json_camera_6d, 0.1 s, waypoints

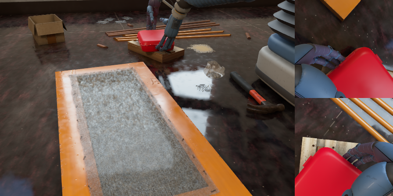R 18 -369 1450, -1 97 -25, -9 24 97, 116, tips 15 -27 139, 23 113 142, 6 114 141, -10 113 137. L 61 -311 1329, -37 3 93, 10 -99 7, 116, tips 15 27 139, 23 -112 142, 6 -114 142, -10 -112 137. Camera 500, 0 -87 -49
{"right": {"position": [0.018, -0.369, 1.450], "rotation": [-0.996, -0.034, -0.086, -0.092, 0.243, 0.966], "gripper": 0.116, "thumb": [0.015, -0.027, 0.139], "index": [0.023, 0.113, 0.142], "middle": [0.006, 0.114, 0.141], "ring": [-0.010, 0.113, 0.137]}, "left": {"position": [0.061, -0.311, 1.329], "rotation": [-0.924, -0.116, -0.364, 0.098, -0.993, 0.067], "gripper": 0.116, "thumb": [0.015, 0.027, 0.139], "index": [0.023, -0.112, 0.142], "middle": [0.006, -0.114, 0.142], "ring": [-0.010, -0.112, 0.137]}}

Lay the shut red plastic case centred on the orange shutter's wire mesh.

{"right": {"position": [0.004, -0.328, 1.378], "rotation": [-0.996, -0.019, -0.090, -0.092, 0.263, 0.960], "gripper": 0.109, "thumb": [0.015, -0.027, 0.139], "index": [0.023, 0.106, 0.143], "middle": [0.005, 0.104, 0.144], "ring": [-0.010, 0.108, 0.139]}, "left": {"position": [0.046, -0.277, 1.264], "rotation": [-0.920, -0.113, -0.375, 0.102, -0.994, 0.047], "gripper": 0.111, "thumb": [0.015, 0.027, 0.139], "index": [0.023, -0.108, 0.143], "middle": [0.005, -0.104, 0.144], "ring": [-0.011, -0.111, 0.137]}}
